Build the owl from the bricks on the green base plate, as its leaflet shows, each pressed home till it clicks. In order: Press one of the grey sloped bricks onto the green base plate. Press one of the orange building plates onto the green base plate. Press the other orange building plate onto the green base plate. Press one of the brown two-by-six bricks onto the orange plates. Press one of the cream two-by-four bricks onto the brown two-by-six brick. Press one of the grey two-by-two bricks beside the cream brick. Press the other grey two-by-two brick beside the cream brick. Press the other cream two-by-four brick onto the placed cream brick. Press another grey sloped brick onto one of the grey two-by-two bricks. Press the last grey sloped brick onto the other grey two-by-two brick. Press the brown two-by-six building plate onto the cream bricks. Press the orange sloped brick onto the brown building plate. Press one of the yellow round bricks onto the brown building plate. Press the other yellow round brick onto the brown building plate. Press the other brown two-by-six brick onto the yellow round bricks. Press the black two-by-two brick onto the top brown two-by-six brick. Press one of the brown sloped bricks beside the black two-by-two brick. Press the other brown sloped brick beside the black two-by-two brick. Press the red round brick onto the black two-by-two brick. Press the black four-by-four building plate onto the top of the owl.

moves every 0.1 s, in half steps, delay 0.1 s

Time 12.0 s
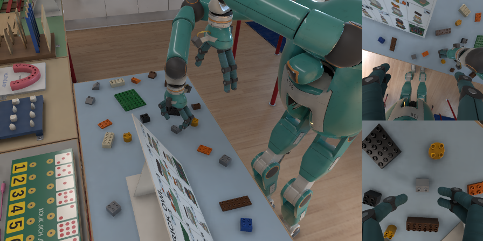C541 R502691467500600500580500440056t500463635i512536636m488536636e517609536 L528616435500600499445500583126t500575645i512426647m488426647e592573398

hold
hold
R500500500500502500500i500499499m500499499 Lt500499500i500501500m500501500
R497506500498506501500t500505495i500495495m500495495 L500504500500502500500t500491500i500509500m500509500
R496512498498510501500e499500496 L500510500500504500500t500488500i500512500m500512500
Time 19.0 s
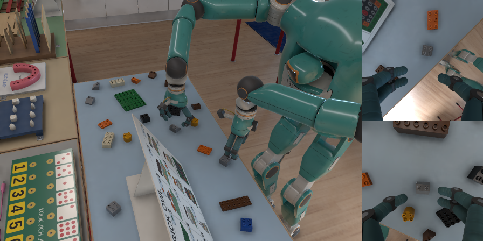C541 R502693470500600500418500557056t500462635i512536636m488536636e517608539 L552677420500600500554500584056t500537634i512464636m488464636e607604370

hold
R499506498500506500500t500503498i500496495m500496495
R495512496500512500500t500506495i500495495m500495495
R495520493500514500500t500505495i500495495
R497526495500510500500i500496498m500496498
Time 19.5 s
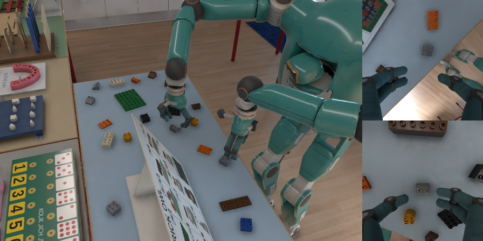C541 R502695469500600500422500562047t500467631i512531631m488531631e517610538 L552677420500600500554500584056t500537634i512464636m488464636e607604370

R499530498500506500500i500496499m500496499
R500530500t500501500i500495500m500495500
R500522500t500502500i500495500m500495500
R499512498t500503500i500495500m500495500
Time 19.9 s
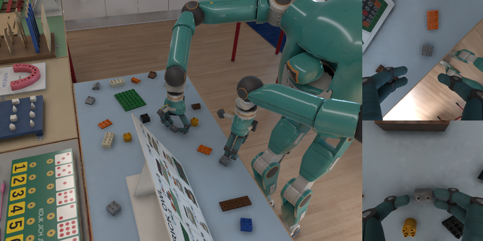C541 R502701469500600500423500564041t500469629i512526631m488526631e517613536 L552677420500600500554500584056t500537634i512464636m488464636e607604370

Rt500507500i500495500m500495500
Ri500495500m500495500
Ri500495500m500495500
Rt500503500i500495500m500495500
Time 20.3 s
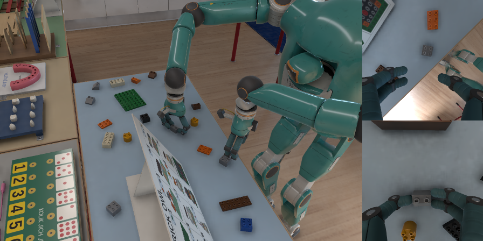C541 R502702469500600500423500564029t500475630i512521631m488521631e517614536 L552676420500600500554500584056t500537634i512464636m488464636e607604370

Rt500501499i500498499m500498499
R500498503t500508496i500494497m500493497
R493488510500502500500t500514492i500489494m500489494e497484507
R482476520500504500500t500516491i500487493m500487493
R466464539500506500500t500517492i500485493m500485493
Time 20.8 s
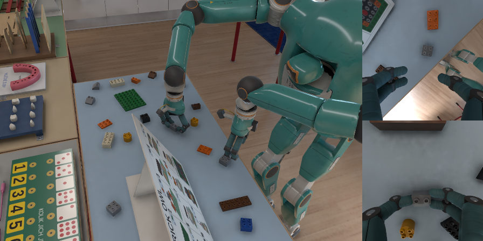C541 R500699471500600500424500565026t500476628i512519630m488519630e517611538 L552677420500600500554500584056t500537634i512464636m488464636e606604370

R450460558500510500500i500486494
R434472576500514500500
R422490590500516500500
R418498595499516498500
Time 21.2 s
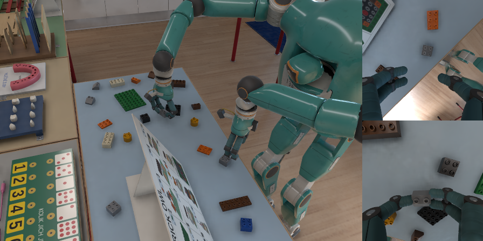C541 R486693487500600500431500573026t500476629i512519630m488519630e519607549 L552676420500600500554500584056t500537634i512464636m488464636e606604370

R415500595499518498500e509494530
R415500595500518500500e507496520
R419500592500516500500e505504514
R432502580500514500500e501510504
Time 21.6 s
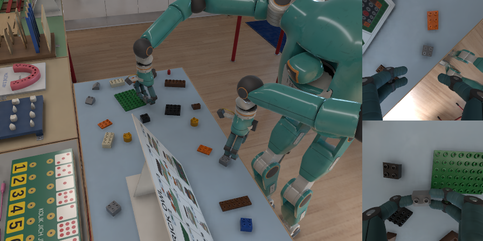C541 R468693509501600499441501581026t500476629i512519630m488519630e520607554 L552677420500600500554500584056t500537634i512464636m488464636e607604370

R442500563500512500500
R460504543501508502500
R478510528501504502500
R489514513
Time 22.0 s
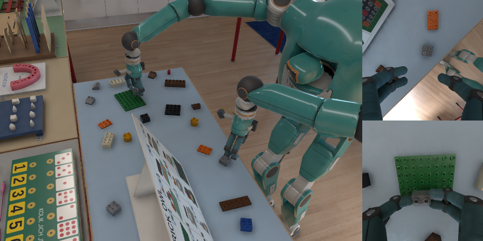C541 R458694520500600499447501585026t500476629i512519630m488519630e520610553 L552677420500600500554500584056t500537634i512464636m488464636e607604370

R497520502
R499516498
hold
R500500500
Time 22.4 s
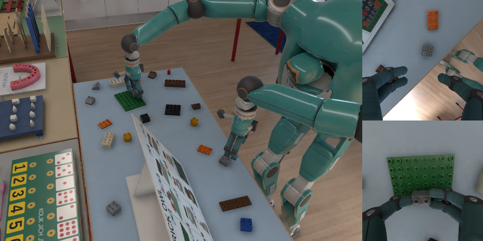C541 R458697520500600500447500585026t500476629i512519630m488519630e520611552 L552677420500600500554500584056t500537634i512464636m488464636e607604370

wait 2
R497504500
R496506498500498500500
R498506497
R499504498
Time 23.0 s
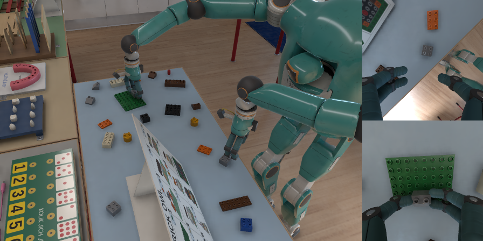C541 R457698520500600500446500584026t500476629i512519630m488519630e520612551 L552677420500600500554500584056t500537634i512464636m488464636e607604370

hold
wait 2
R501502502
R501504502502498499500
R501506502
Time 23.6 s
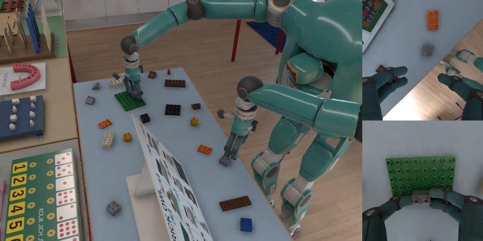C541 R457698520500600500446500584026t500476629i512519630m488519630e520613551 L552677420500600500554500584056t500537634i512464636m488464636e607604370

R501504502500500500500
R502504503
R504506502
R503512500
